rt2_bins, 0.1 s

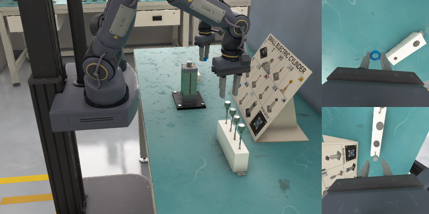R 459 -303 185, 0 0 -100, -98 -20 0, 35. L 527 329 66, 0 0 -100, -75 -66 0, 30. Base. Camera 136 -1270 680, 9 87 -48, 99 -11 -1

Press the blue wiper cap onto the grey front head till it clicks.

0 128 128 128 128 128 128 174 121 112 136 128 128 128 255 128 128 128
